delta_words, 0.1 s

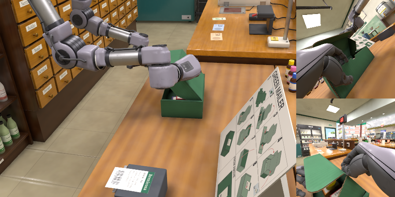R 108 484 1051, 7 64 77, 84 -45 30, 0, tips 15 43 122, 21 53 126, 5 50 125, -12 42 58, -27 39 53. L 28 602 1196, 40 69 -61, -38 73 57, 45, tips 15 -17 124, 23 -77 126, 5 -77 125, -11 -40 66, -27 -37 59. Base. Camera 1504, -3 49 87, 100 6 0

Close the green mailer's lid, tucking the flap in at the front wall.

R left 3 down 14 away 14 tipnear 5 ccw 4 tipright 7 open 1t500501500i500498500m500500500r500500502l500500500 L left 3 down 10 away 2 tipaway 2 tipleft 1 close 15t500500500i498523494m500501499r500500499l500500500 B500500500
